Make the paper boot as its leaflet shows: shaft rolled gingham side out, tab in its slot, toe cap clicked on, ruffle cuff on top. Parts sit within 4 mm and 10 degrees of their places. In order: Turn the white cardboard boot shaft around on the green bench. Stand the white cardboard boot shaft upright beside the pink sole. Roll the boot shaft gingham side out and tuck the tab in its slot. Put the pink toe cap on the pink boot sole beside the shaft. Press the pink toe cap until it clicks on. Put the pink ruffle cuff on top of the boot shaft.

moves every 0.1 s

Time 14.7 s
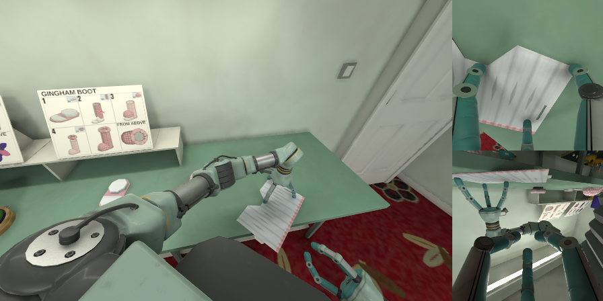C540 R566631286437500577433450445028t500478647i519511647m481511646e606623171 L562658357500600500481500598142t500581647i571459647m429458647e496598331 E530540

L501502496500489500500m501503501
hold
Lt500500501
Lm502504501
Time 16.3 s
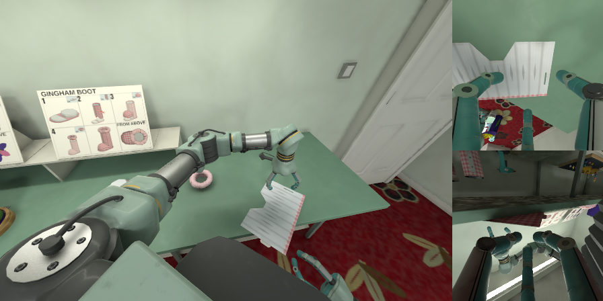C540 R564658289435499576434450444023t500480647i517510647m483510646e595634177 L560632350515599501515497599090t500559646i544475647m458476647e483580343 E530540

R487516513 L487450478508552482500t500491500i490506500m510506500e457484514
R492508508 L488450478511552481500t500491500i490506500m509505500
R495503504499500500500 L488450478514551480500t500491500i496502500m504502500
L488451478517550480500t500489500i496502500m503502500
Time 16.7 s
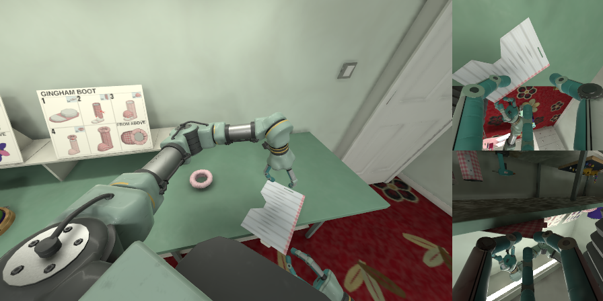C540 R562661292435500576434450444024t500480647i517510647m483510646e592637181 L558619345532595498557482580070t500549646i535480647m466481647e470575347 E530540

L488451478520549480500t500488500i497502500
L488451478522548480500t500496500i493504499m507504499
L488451478524548480500t500488497i481511494m518510494
L488451478526546479500t500498500i498501500m502501500e467493501
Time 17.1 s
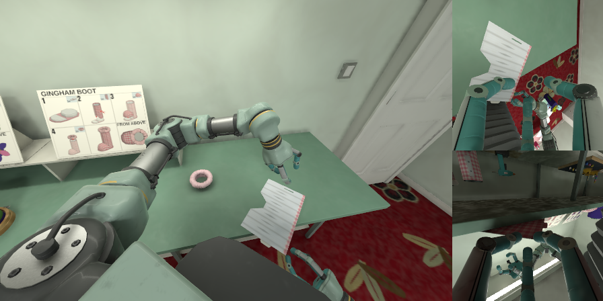C540 R562661292435500576434450444024t500480647i517510647m483510646e592637181 L555603337552585497582451530045t500536645i524486644m476486644e459571349 E530540

L489451478528545479500t500489498i492505497m508504497e469496500
L489452478531543479500t500502502i510494503m490494503
L489452478533541479500t500502501i507496502
L489452478535540478500
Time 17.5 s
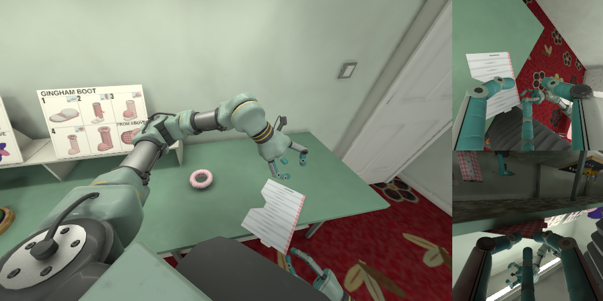C540 R562661292435500576434450444024t500480647i517510647m483510646e593637181 L553588331568573495570433476054t500536646i530483646m470483646e450569349 E530540

L489452477536538478500
L489452477538536478500
L489452478540533478500
L489452478542531478500
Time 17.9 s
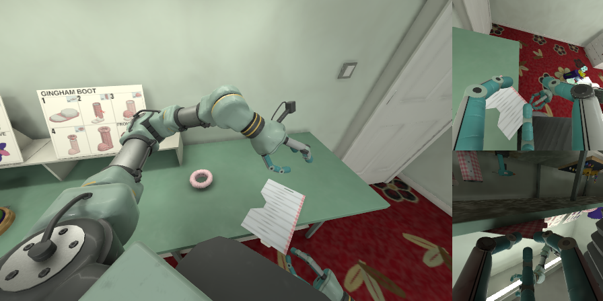C540 R562661292435500576434450444024t500480647i517510647m483510646e593637181 L550573325581558493537440429058t500537647i532482647m468481647e441566348 E530540

L489452478543529477500
L490453478543526478500
L490456479542523479500
L492463483535518482500
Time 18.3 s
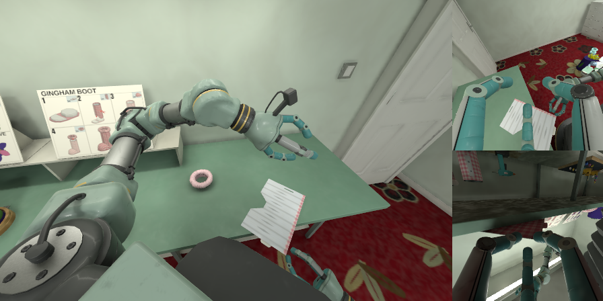C540 R562661292435500576434450444024t500480647i517510647m483510646e593637181 L547559319590542492504474403058t500537647i532482647m468481647e435563347 E530540

L494472487527514486500
L496483491
L498491495508505495500
L499496497503502498500
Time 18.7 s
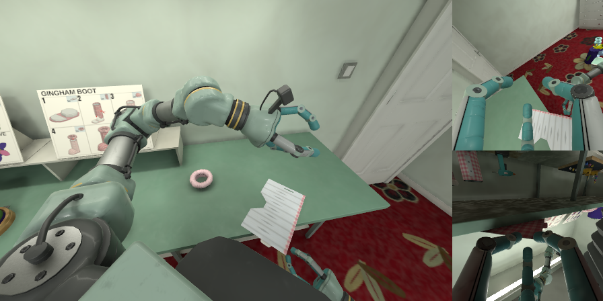C540 R562661292435500576434450444024t500480647i517510647m483510646e593637181 L546554316593534490493492401058t500537647i532482647m468481647e433562346 E530540

hold
hold
R497498502 Lt500496500i496502500m504502500
R495498505 Lt500488500i489506500m510506500
R490498512 Lm510506500
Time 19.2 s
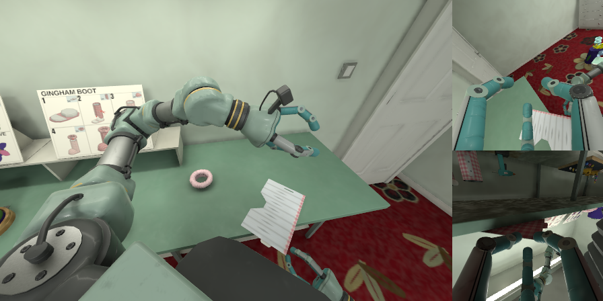C540 R561661293435500576434450444024t500480647i517510647m483510646e593637182 L546554316593534490492493401050t500533647i529483647m471483647e432562346 E530540

R486498517 Li493504500
R482499521 Lt500494498i492505497m508505497
R481499521 Lt500497500i497502500m503502500
R484499518 Lt500495498i493504497m507504497
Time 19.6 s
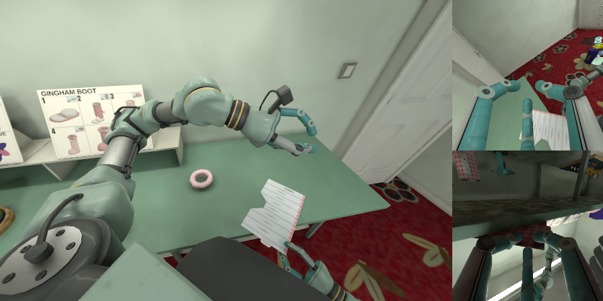C540 R557661298435500576434450444024t500480647i517510647m483510647e591639187 L546554316593534490492493401029t500523646i519489645m481489645e432562346 E530540

R487499513 Lt500488495i485509492m515509493
R492498508 Lt500499499i497501499m502501499
Lt500494498i492504497m507504497
Lt500507504i509495505m491495505
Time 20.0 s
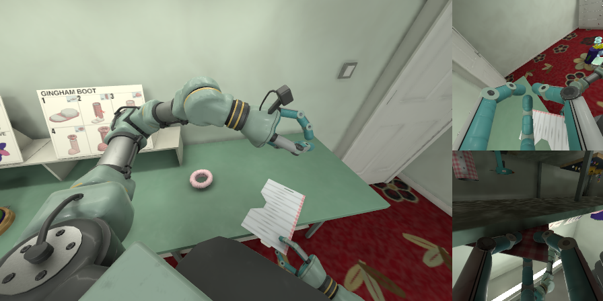C540 R554661302435500576434450444024t500480647i517510647m483510647e590640189 L546554316593534490492493401014t500517644i511493643m488493643e432562346 E530540

Rt500504500i496498500m503498500 Li508496504
Rt500505500m504497500
Rt500505500i496497500 Lt500502501
Rt500505500i495497500m504497500
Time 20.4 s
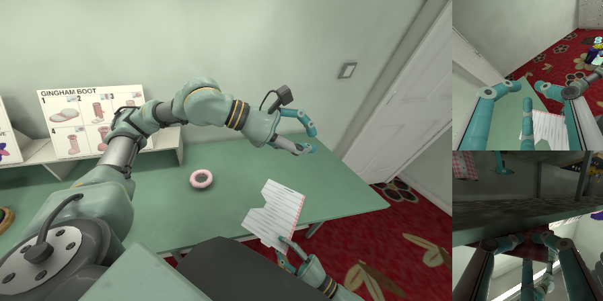C540 R554661302435500576434450444016t500485647i514508647m486508647e590640190 L546554316593534490492493401027t500522646i518490646m481489646e432562346 E530540

Rt500505500m504498500
Rt500505500i495497500m505498500
Rt500505500i495497500m505498500
Rt500505500i495497500m505497500
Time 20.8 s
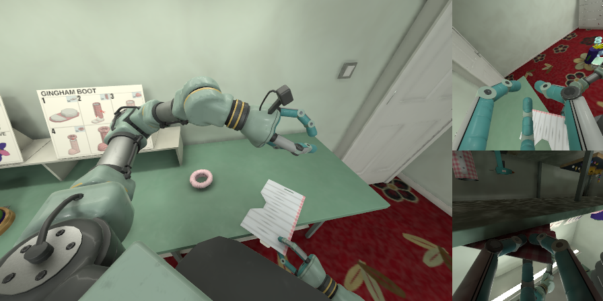C540 R554661302435500576434450444005t500490647i509505647m490506647e590640190 L546554316593534490492493401028t500522647i519489647m481489647e432562346 E530540

Rt500503500i495497500m501499500
Rt500504497i494497496m506496496
Rt500512492i484491489m517490488
Rt500520487i476487480m526485480
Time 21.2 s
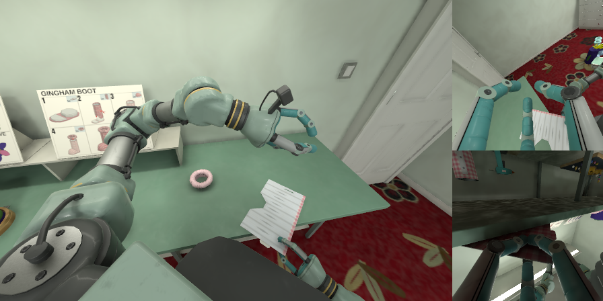C540 R554661302435500576434450444000t500492646i506503646m492505647e590640190 L546554316593534490492493401028t500522647i519489647m481489647e432562346 E530540

Rt500521486i474486478m527484478
Rt500520487i475486479m526485479
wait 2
R500493499 Lt500495500i496502500m504502500
R500486499
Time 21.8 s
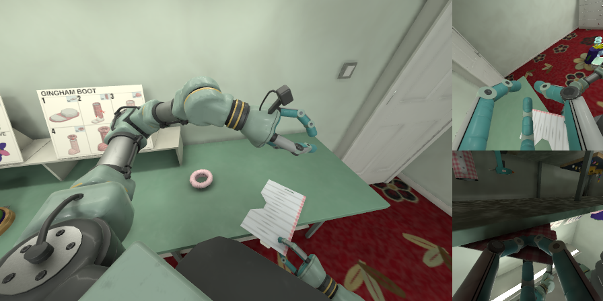C540 R554660302435500576434450444000t500494645i505503646m493505646e590640190 L546554316593534490492493401025t500520647i518490647m482490647e432562346 E530540

R500473499 Lt500495500i496502500m504502500
R500462499e514492495 Lt500495498i493504497m507504497
R500451500e520488495 Lt500499500i499501500m501501500
R502445501e526485498
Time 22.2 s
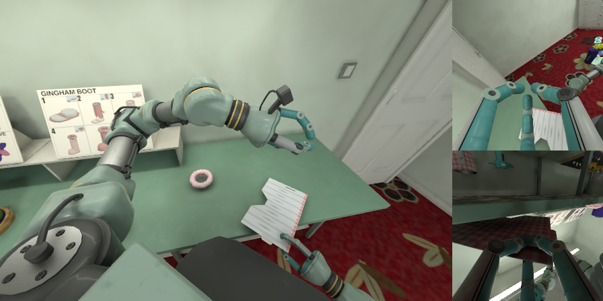C540 R554652302435500576434450444000t500494645i505503646m493505646e594638188 L546554316593534490492493401013t500515646i512493645m487493645e432562346 E530540

R507441504498500502500
R513440508496500504500
R521438514492499506500
R526437518489499508500
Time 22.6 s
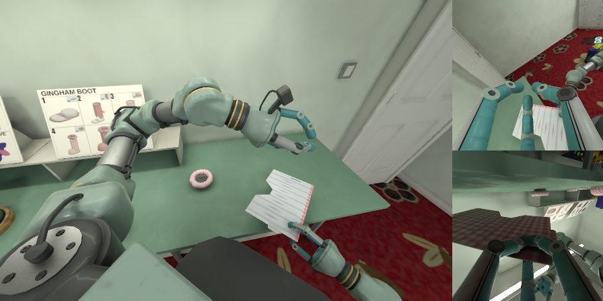C540 R558632305435502576436445447000t500494645i505503646m493505646e605631190 L546554316593534490492493401017t500516647i514492647m486492646e432562346 E530540

R531435522487499509500
R533435523486499510500
R534434523486499510500
R534435523486499510500
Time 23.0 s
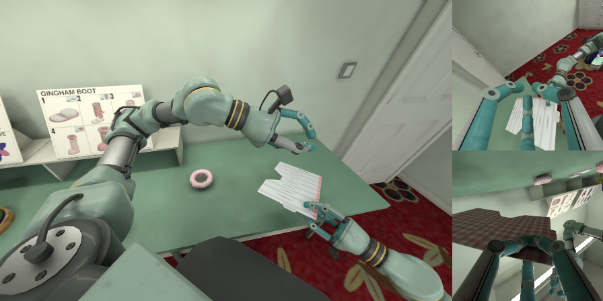C540 R568613312434506575443432455000t500494645i505503646m493505646e621617198 L546554316593534490492493401017t500516647i514492647m486492646e432562346 E530540

R534434523486499510500
R533435523485499510500
R531435522485499510500
R527436519486499510500
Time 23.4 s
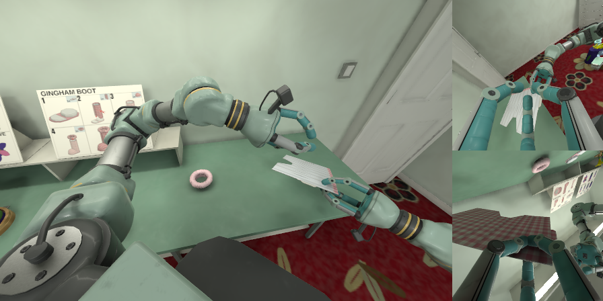C540 R578594319432510572451420466000t500494645i505503646m493505646e631603207 L546554316593534490492493401017t500516647i514492647m486492646e432562346 E530540

R521437514487500509500
R514438509488500509500e514462523
R507441504488500508500e511466520
R502445501489499507500e509469518
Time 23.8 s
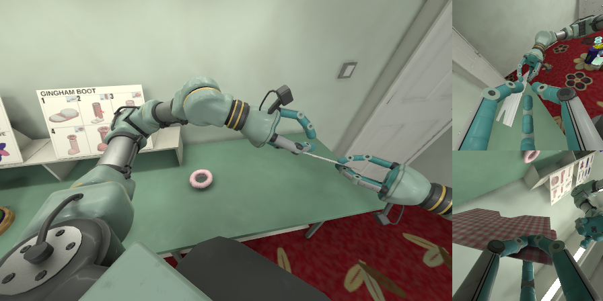C540 R582576322430514571459412477000t500494645i505503646m493505646e636591214 L546554316593534490492493401017t500516647i514492647m486492646e432562346 E530540

R500455500491499506500
R499466499494500504500
R499479499496500503500
hold
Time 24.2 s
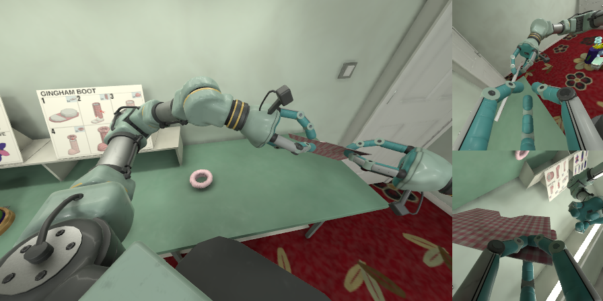C540 R582566322430515569463409483000t500494645i505503646m493505646e638584217 L546554316593534490492493401017t500516647i514492647m486492646e432562346 E530540

hold
R499497499
hold
R499498499
L500499499
L504502500
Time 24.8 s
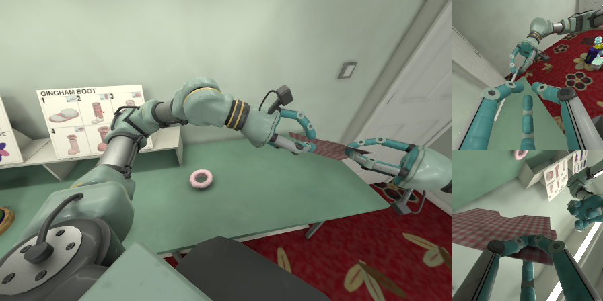C540 R582566322429515569464408483000t500494645i505503646m493505646e638583217 L546554316593534490492493401017t500516647i514492647m486492646e432562346 E530540

L509507501500500499500
L518514502500499498500
L526520504500499497500
L530523505500498497500
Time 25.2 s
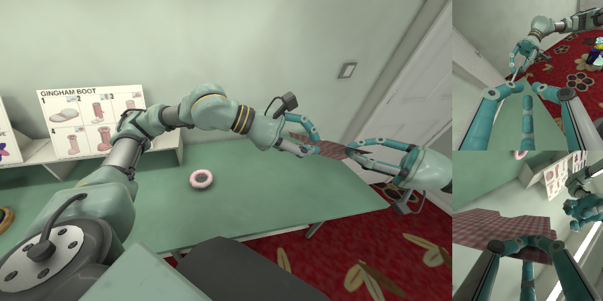C540 R582566322429515569464408483000t500494645i505503646m493505646e638583217 L551557317594533491492493401017t500516647i514492647m486492646e436565347 E530540

L530522506
L523517505501499498500
L516510504
L510502503
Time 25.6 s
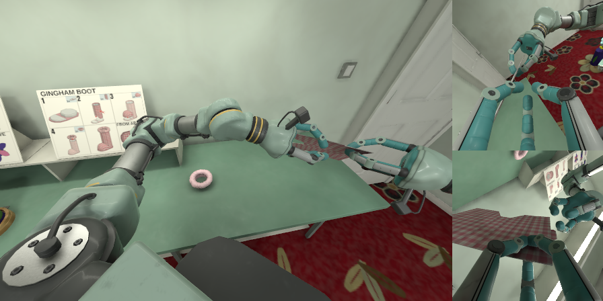C540 R582566322429515569464408483000t500494645i505503646m493505646e638583217 L558563319595531492493493400017t500516647i514492647m486492646e442571348 E530540

L506494502
L506489502
L507487502
L509488502
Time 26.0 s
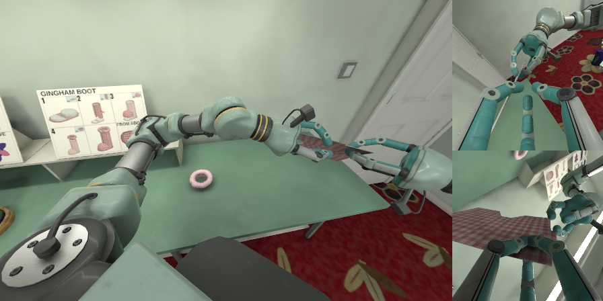C540 R582566322429515569464408483000t500494645i505503645m493505646e638583217 L561561320595531492494494400017t500516647i514492646m486492646e445570348 E530540

L511490502
L513492503
L514495503i501499501
L514498502
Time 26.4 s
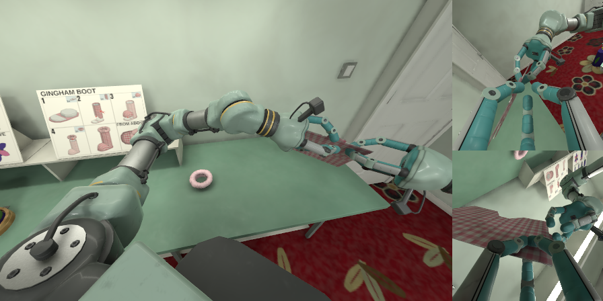C540 R582566322430515569464408483000t500494645i505503645m492504646e638583217 L565559321595531492493494400016t500516647i513493646m486492646e449568349 E530540

L514501502i501498501
L513504500i502497501
L511507499
L508509497
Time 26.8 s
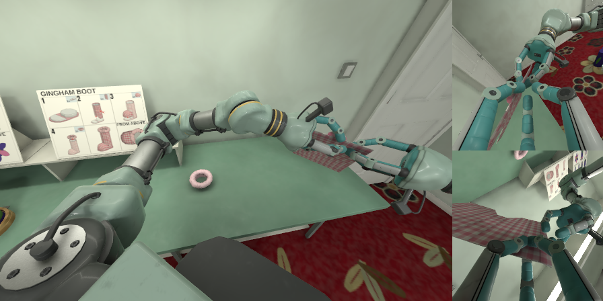C540 R583566322430515569464408484000t500494645i504503645m492503646e638583217 L569560321595530492493494400016t500517647i513494646m486492646e452569349 E530540

L506510497i503495502
L503508497i502494502
hold
Li501494501
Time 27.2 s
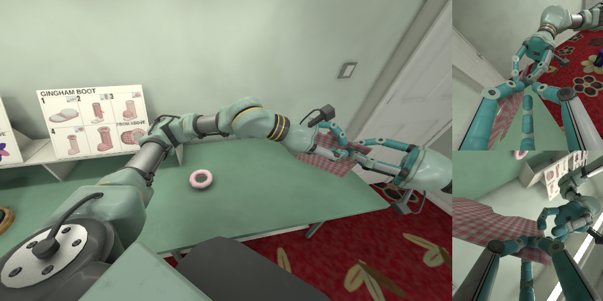C540 R583566322430515569464408484000t500494645i504503645m491502646e638583217 L570562320595530492493494400017t500517647i515494646m486492646e454571349 E530540

Li501494501
hold
Li501494501
L499498501
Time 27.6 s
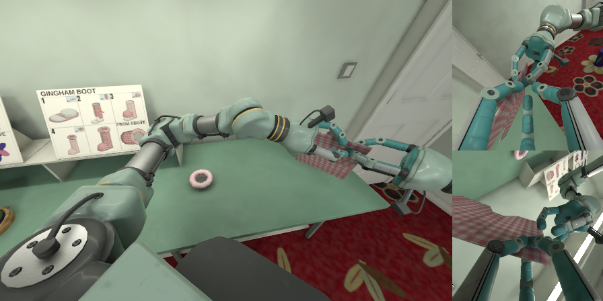C540 R583566322430515569464408484000t500494645i504503645m491502646e638583217 L570563320595530492493494400018t500517647i515492646m486492646e454571349 E530540

L498495502
L494492506i500495501
L489490510
L479491515i500496502
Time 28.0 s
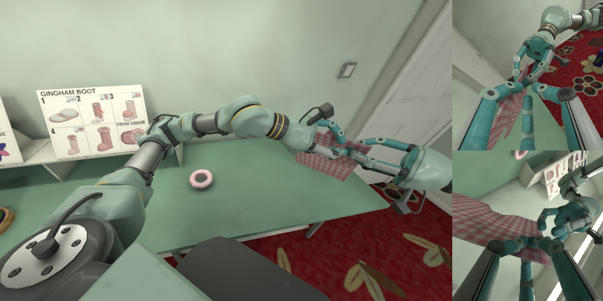C540 R582566322430515569464408484000t500494645i503503645m490502646e638583217 L569561321595531492493494400017t500517647i514491646m486492646e453570349 E530540

L470494519499500500500
L462498523499501499500
L457501525499502498500i503497502
L456503526498504497500
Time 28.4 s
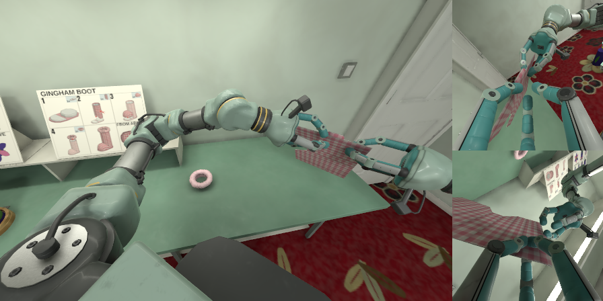C540 R582566322430515569464408484000t500494645i503503645m491503646e638583217 L562561327595531491493493400017t500517647i513490647m486492646e441569348 E530540

L457505525498505496500
L464504521498505496500i502500500
L472503516i501500499
L483501509i500501499
